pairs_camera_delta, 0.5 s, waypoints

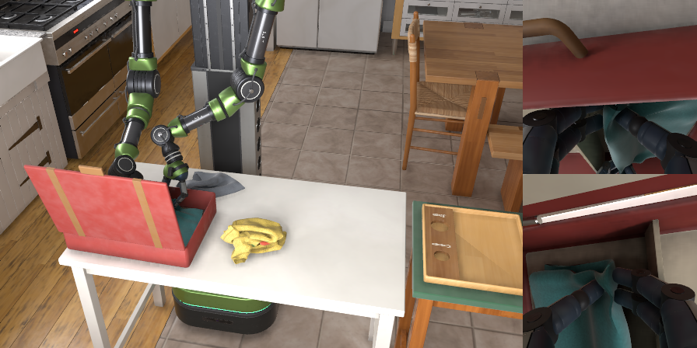R -358 202 1811, 8 96 27, -95 -1 30, 7, tips 0 -14 144, 12 11 146, -12 10 145. L -314 101 1960, -16 97 20, 90 22 -37, 7, tips 0 13 143, 12 -12 145, -12 -12 146. Base. Camera 1232, -1 -83 -56

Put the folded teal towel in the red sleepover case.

R: position x=-2 y=-8 z=-6 rotation rx=-0.2 ry=-0.2 rz=-0.5 grip=+32 thumb thumb_x=+0 thumb_y=-11 thumb_z=+2 index index_x=+0 index_y=+19 index_z=+1 middle middle_x=+0 middle_y=+23 middle_z=+2 | L: position x=+0 y=-10 z=-7 rotation rx=-0.5 ry=-0.1 rz=+0.1 grip=+26 thumb thumb_x=+0 thumb_y=+13 thumb_z=+2 index index_x=+0 index_y=-13 index_z=+2 middle middle_x=+0 middle_y=-13 middle_z=+1 | base forward=+0 left=+0 turn_left=+0.0
